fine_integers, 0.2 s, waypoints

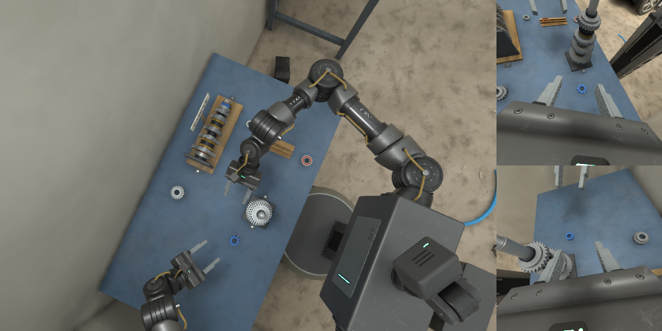R 510 -5 214, -1 77 -64, 100 1 0, 59. L 513 203 208, -38 -66 -64, -87 50 0, 62. Camera 467 -16 1231, 5 -10 -99, -91 -41 0
50961,-458,21359,-16946,-17025,-7897,5917,51251,20291,20766,11695,-20188,5448,6214

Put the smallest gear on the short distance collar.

56404,1676,19440,-19185,-15197,-8945,7385,51222,20258,20800,11688,-20180,5450,6214
